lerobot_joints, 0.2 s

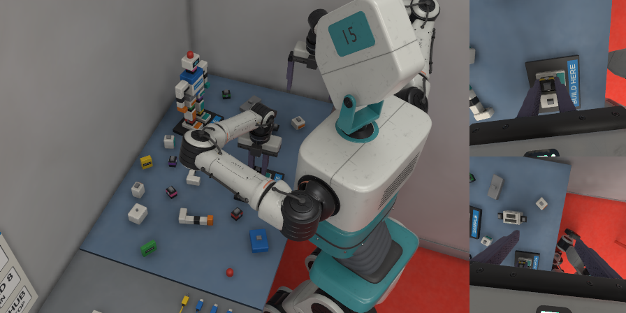R joints 133 61 -120 120 -70 88 121, 376 -280 248, 1 -1 -100, -93 -37 0, 128. L joints 91 5 -109 95 -91 71 22, 383 -35 50, 0 0 -100, -93 -38 0, 30. Torso joints 334. Base. Camera -293 857 1389, 43 -50 -75, -75 -66 1
{"right_j1.pos": 132.6, "right_j2.pos": 61.3, "right_j3.pos": -120.5, "right_j4.pos": 119.7, "right_j5.pos": -69.9, "right_j6.pos": 87.8, "right_j7.pos": 121.0, "right_grip.pos": 100, "left_j1.pos": 91.0, "left_j2.pos": 5.0, "left_j3.pos": -109.2, "left_j4.pos": 94.5, "left_j5.pos": -90.6, "left_j6.pos": 70.8, "left_j7.pos": 21.8, "left_grip.pos": 23, "t1.pos": 334.1, "forward.pos": 0.0, "left.pos": 0.0, "turn_left.pos": 0.0}

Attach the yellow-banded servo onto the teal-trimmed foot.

{"right_j1.pos": 132.6, "right_j2.pos": 61.3, "right_j3.pos": -120.5, "right_j4.pos": 119.8, "right_j5.pos": -70.0, "right_j6.pos": 87.7, "right_j7.pos": 121.1, "right_grip.pos": 100, "left_j1.pos": 91.1, "left_j2.pos": 5.0, "left_j3.pos": -109.0, "left_j4.pos": 94.5, "left_j5.pos": -90.3, "left_j6.pos": 71.0, "left_j7.pos": 21.5, "left_grip.pos": 46, "t1.pos": 334.3, "forward.pos": 0.1, "left.pos": 0.0, "turn_left.pos": 0.0}
